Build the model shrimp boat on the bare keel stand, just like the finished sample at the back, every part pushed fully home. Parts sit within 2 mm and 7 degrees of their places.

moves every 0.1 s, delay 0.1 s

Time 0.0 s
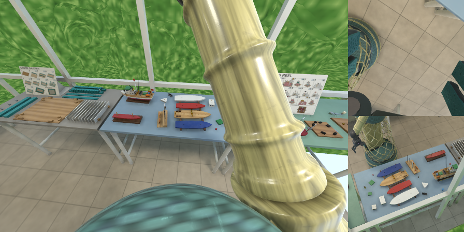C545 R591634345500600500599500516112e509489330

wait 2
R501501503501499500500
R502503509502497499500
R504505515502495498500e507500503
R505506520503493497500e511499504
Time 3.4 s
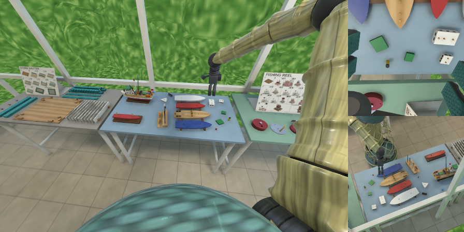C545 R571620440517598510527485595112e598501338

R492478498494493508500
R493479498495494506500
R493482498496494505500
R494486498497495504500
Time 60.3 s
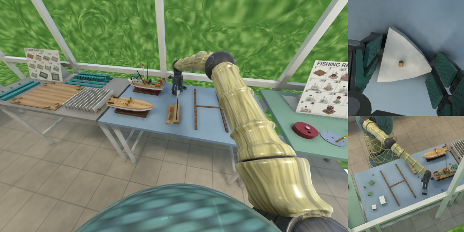C545 R506648476500600499565500576062e545549370

R500500499500500500490
R500500500500500500490
R500499500501500500490
hold
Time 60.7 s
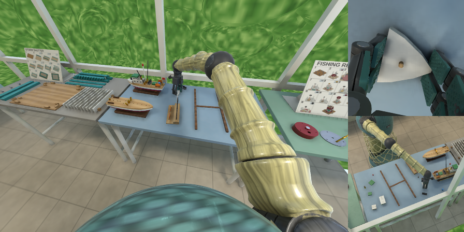C545 R506648476500600500565500576058e545549369

hold
hold
hold
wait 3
R499485499500502500500
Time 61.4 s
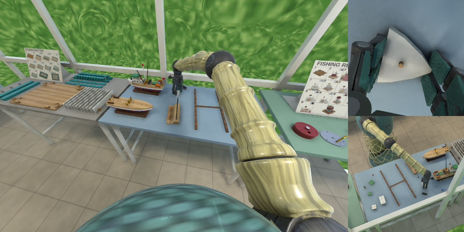C545 R506648476500600500565500576058e545548369

R498470497500505500500
R493458490500508500500
R487456482500512500500e502461489
R480462474499514500500
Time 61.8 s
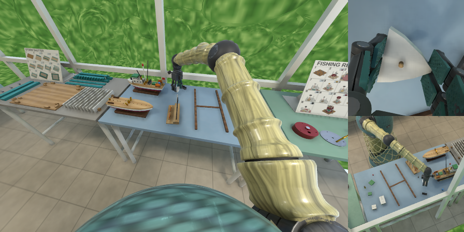C545 R504634473500600501572499569058e545539367

R475471467499515500500
R471478462499516500500
R469481460499517500500
R469485459499517500500
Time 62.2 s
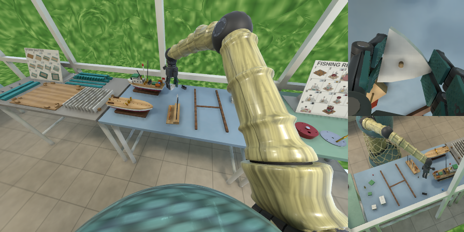C545 R491621456500600501588500547058e542516357

R469488458500517500500
R468490458500518500500
R468491458499518500500
R468493459499517500500e479476478
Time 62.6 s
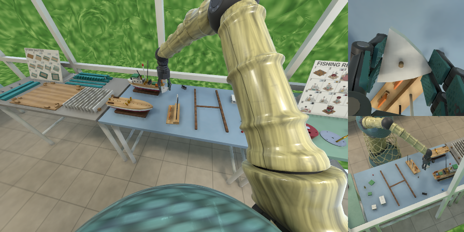C545 R477617437501600501598499521058e532501347

R468494459499517500500
R468495458499516501500
R468497457500515501500
R469503458500515500500
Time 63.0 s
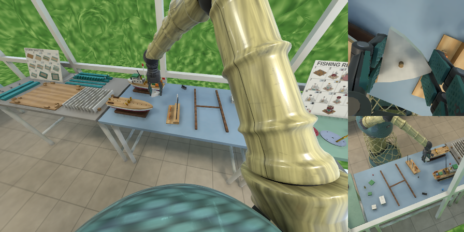C545 R463615418500600501600500496058e521491336

R471508462499514500500
R479516473499510500500
R489520485500507500500
R496515494
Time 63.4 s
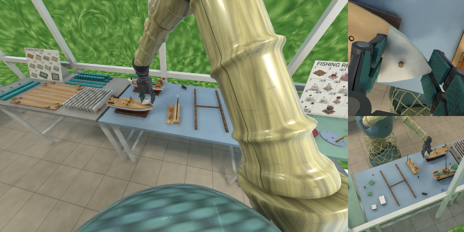C545 R454620407501600500598499480058e512489330

hold
hold
hold
R499502500499500500500
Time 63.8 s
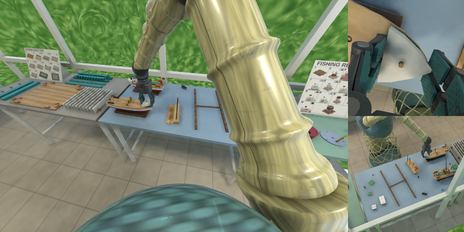C545 R454622406501600501598500479058e509490330

R499505499
R500506499
R500505500
R500506500
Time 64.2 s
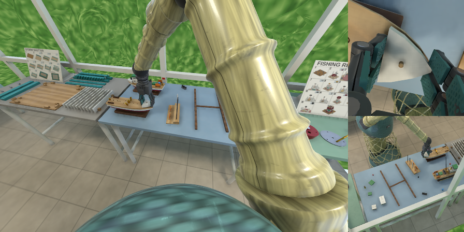C545 R453624405501600500598499479058e509491331

R500507500
R499507500
hold
hold
R500501500
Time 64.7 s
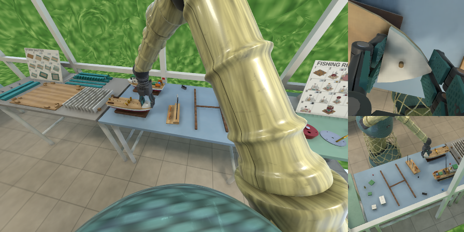C545 R453626406501600500598499479058e508492332

R500500500500500501510
R500499499500500501509
R500499499500500500500
hold
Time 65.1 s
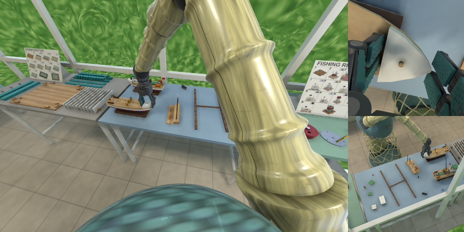C545 R454626405500600500598500479067e509491332

R499498500
R500487500
R502476502e510490495
R510474508
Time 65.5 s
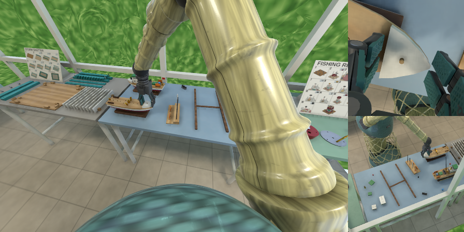C545 R454621406500600500598500479067e511489330

R520480516500499500463
R530490524
R535499529
R537504530
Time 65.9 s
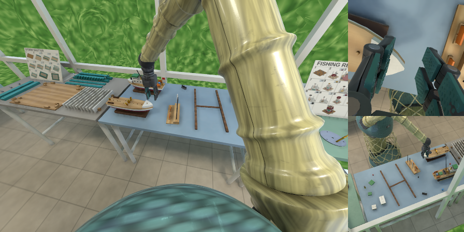C545 R464615414500600500598500480032e518488332

R538507530
R537508530
R537510530
R536511530e523516518
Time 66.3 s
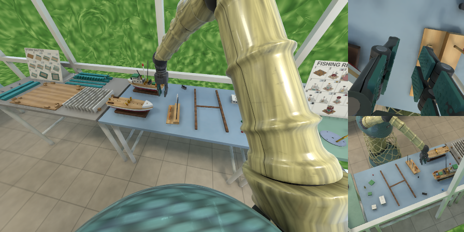C545 R482619429500600499598500480030e530494341

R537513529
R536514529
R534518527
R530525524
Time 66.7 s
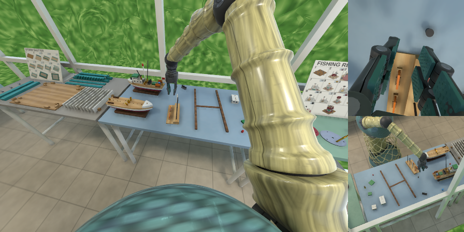C545 R498626442500600499598500480030e539503349

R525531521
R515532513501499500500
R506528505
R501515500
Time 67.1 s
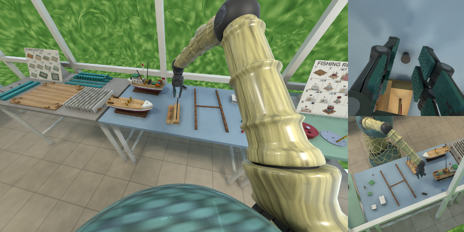C545 R506639448500600499598500480030e542513356

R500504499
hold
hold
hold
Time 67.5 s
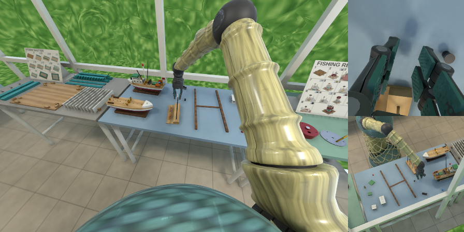C545 R506640448500600500598500480030e542513356

hold
R511494503
R524490506
R534492507
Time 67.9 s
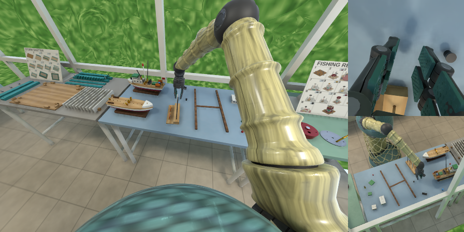C545 R511638449500600500598500480030e545513356

R536498508e525503503
R530505507e521506504
R520509505e512507504
R509506502
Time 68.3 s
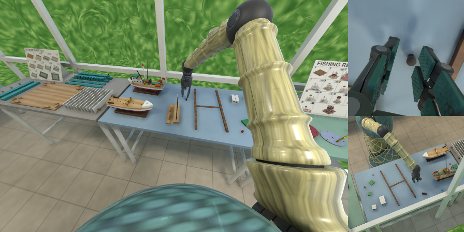C545 R524640452499600500598501480030e553514357

hold
hold
hold
hold
R500500500
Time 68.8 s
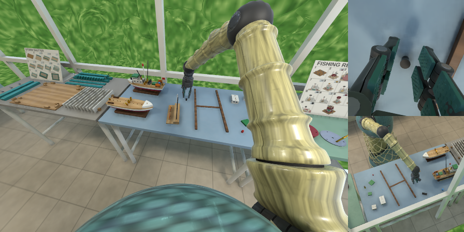C545 R525640452500600500598500480030e554515357

R501504500
R502511499499500499500
R502515499
R500514500
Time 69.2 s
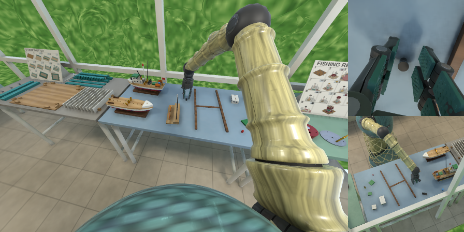C545 R525645452501600499598499480030e553517358

R500509500
hold
hold
R499500499500500500470
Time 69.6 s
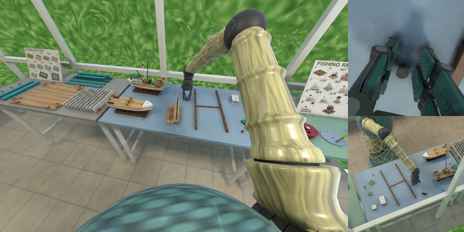C545 R526647452501600499598499480030e553519359

hold
R500500500
hold
R500499500
hold
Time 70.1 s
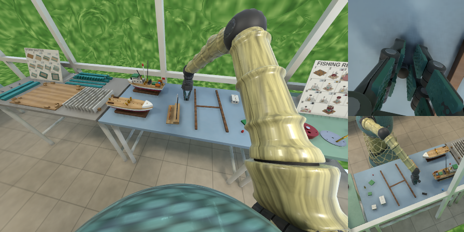C545 R525647452501600499598499480014e553519359

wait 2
R499486499
R497471498
R491459495
R483456490
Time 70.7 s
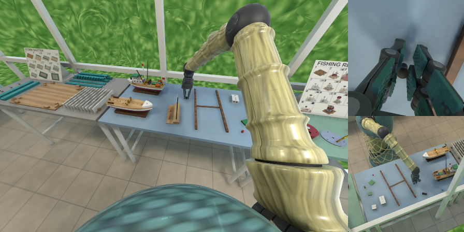C545 R524639451500600499598499480014e552512355

R473461485e491473484
R465469481
R461476478
R459480477
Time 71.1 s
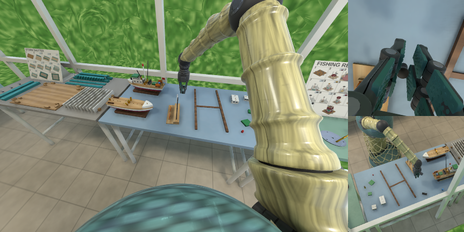C545 R512623444501600499598499480014e546501348

R458483476
R457485476500501501500
R456488475
R456488475e478489487
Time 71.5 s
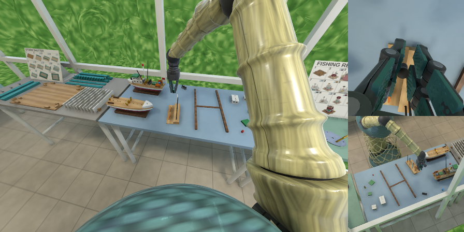C545 R493616434500600500598500480014e535493341

R456490475e478491487
R457491475e476492487
R457494475e475493487
R455496474e474495488
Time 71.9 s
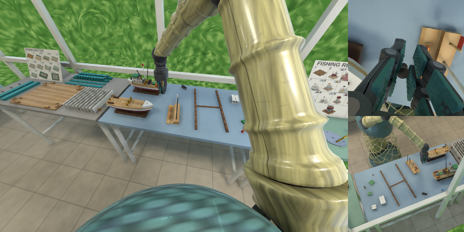C545 R476612424501600500598499479014e527490337

R456500475500501500500e474498489
R459506477e474501491
R471515483e480506497
R483520490e487508503
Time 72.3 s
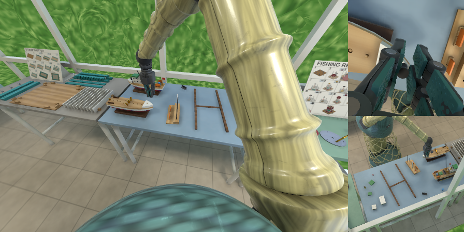C545 R455613412501600500598499479014e513489331

R494514496e495506504
Re499502501
hold
R500499500
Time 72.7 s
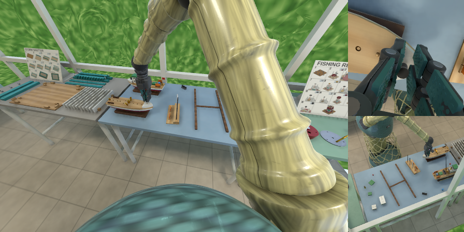C545 R452618411501600499598499479014e511491332

R500501500
R501503498
R501505495
R500505496
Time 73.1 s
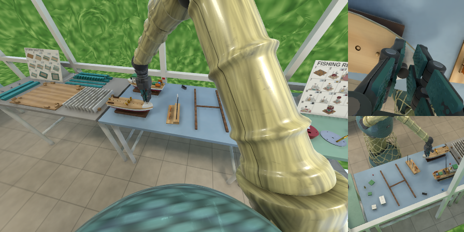C545 R453619410500600500598499479014e511491332

R500505499499500500500
R500507500
R500508500
R500505500
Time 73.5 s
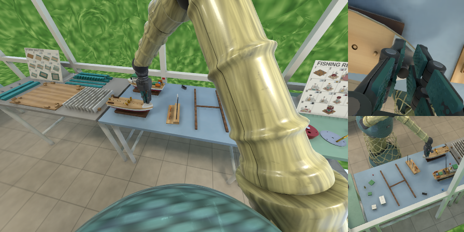C545 R453621409500600499598499479014e511492333

hold
hold
R500501500
R500500500501500500510
hold
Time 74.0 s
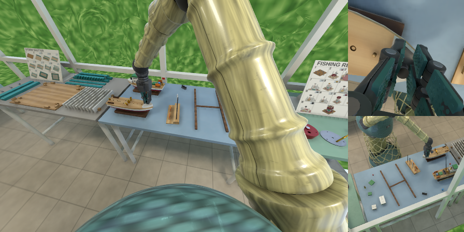C545 R453622409500600499598500479015e511492333

R500500500500500500500
hold
R500497500
R500487499
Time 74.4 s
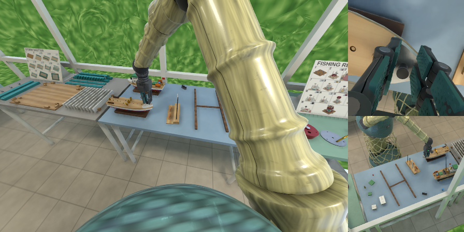C545 R453621409500600499598500479025e511492333

R500475499
R500466499
R499463499
R499466498500499500500
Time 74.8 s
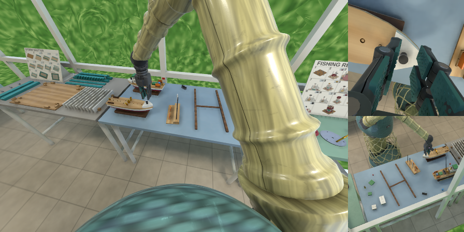C545 R453608409500600499598500479025e513486328

R499470498
R499482499500500500500
R499495499
hold
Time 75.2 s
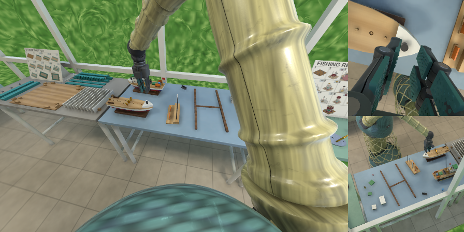C545 R452599409500600500598500479025e514482325

hold
B500500499
B500500489
B500500472
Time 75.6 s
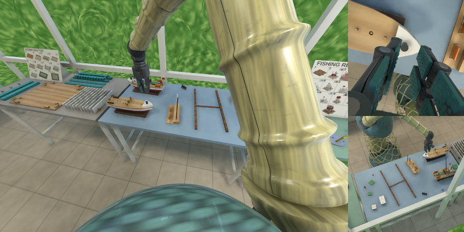C545 R452600409500600500598499479025e514482325

R502500500 B500500456
R503499500 B500500447
R502499500 B500500447
B500500456
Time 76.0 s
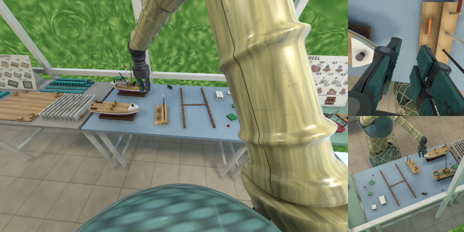C545 R453600409500600500598500479025e514482325

B500500472
R498500500
R497500499
hold
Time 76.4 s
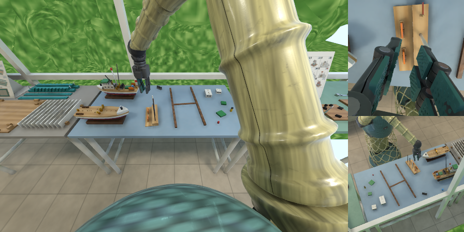C545 R453600409500600499598500479025e514482325

hold
hold
hold
R499500500
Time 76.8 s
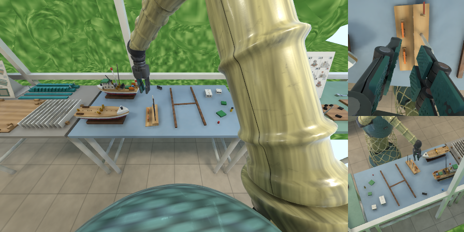C545 R452600409500600500598500479025e514482325

hold
hold
R514493507500499500500
R529488514500498500500
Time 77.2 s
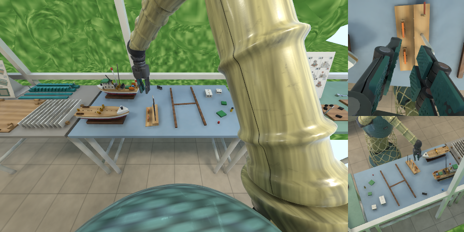C545 R455599410500600500598499480025e516482325

R541493519
R546502522500499500540
R546508524500498500540
R546510523500498500538
